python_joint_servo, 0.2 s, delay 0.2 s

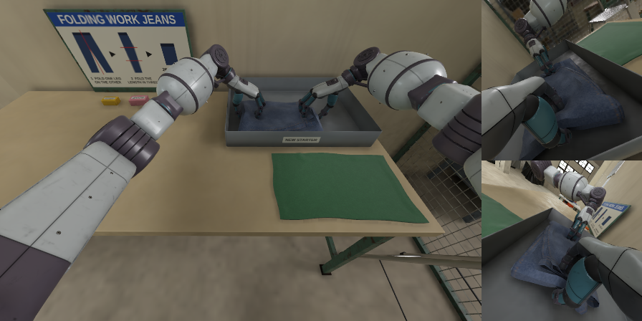R joints 111 35 -83 38 129 -81 -90, 920 -316 843, 2 14 -99, 4 99 14, 50, tips 21 24 153, 30 95 154, 6 95 154. L joints 101 10 -51 47 86 -79 -62, 925 -33 840, 0 -6 -100, -4 100 -6, 51, tips 21 -24 153, 29 -96 154, 6 -95 154. Torso joints 365. Base. Head 0 49. Camera 235 0 1312, 66 0 -75, 0 -100 0
right.servo_j([1.945, 0.603, -1.440, 0.665, 2.254, -1.418, -1.578])
right.gripper.move(0.050)
right.move_thumb(0.021, 0.024, 0.153)
right.move_index(0.030, 0.095, 0.154)
right.move_middle(0.006, 0.095, 0.154)
left.servo_j([1.755, 0.176, -0.893, 0.819, 1.506, -1.371, -1.085])
left.gripper.move(0.051)
left.move_thumb(0.021, -0.024, 0.153)
left.move_index(0.029, -0.096, 0.154)
left.move_middle(0.006, -0.095, 0.154)
torso.move(0.365)
base.move(0.000, 0.000, 0.000)
head.move(0.000, 0.849)

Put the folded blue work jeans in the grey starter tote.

right.servo_j([1.948, 0.604, -1.444, 0.667, 2.246, -1.417, -1.575])
right.gripper.move(0.079)
right.move_thumb(0.021, 0.011, 0.153)
right.move_index(0.030, 0.106, 0.154)
right.move_middle(0.005, 0.112, 0.154)
left.servo_j([1.758, 0.174, -0.899, 0.815, 1.502, -1.376, -1.091])
left.gripper.move(0.078)
left.move_thumb(0.021, -0.013, 0.153)
left.move_index(0.030, -0.112, 0.153)
left.move_middle(0.006, -0.112, 0.154)
